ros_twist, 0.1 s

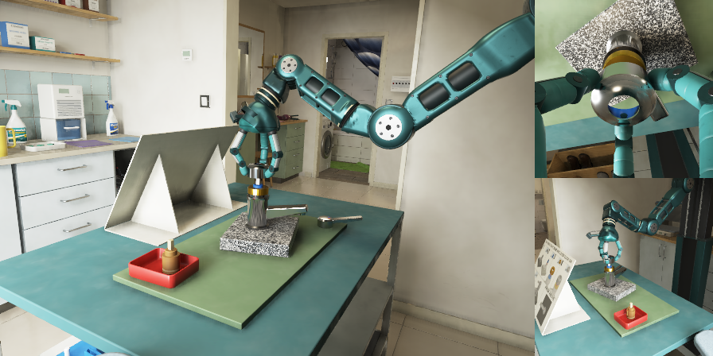R 628 8 188, 0 0 -100, -77 -64 0, 49, tips 0 -33 152, 28 16 152, -28 16 152. Camera 266 819 371, 38 -90 -22, -92 -39 4

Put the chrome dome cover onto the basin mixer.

twist: {linear: {x: 0.002, y: -0.005, z: -0.028}, angular: {x: 0.00, y: 0.00, z: 0.00}}
gripper: {position: 0.034}
thumb: {thumb_x: 0.000, thumb_y: 0.000, thumb_z: 0.000}
index: {index_x: 0.000, index_y: 0.000, index_z: 0.000}
middle: {middle_x: 0.000, middle_y: 0.000, middle_z: 0.000}
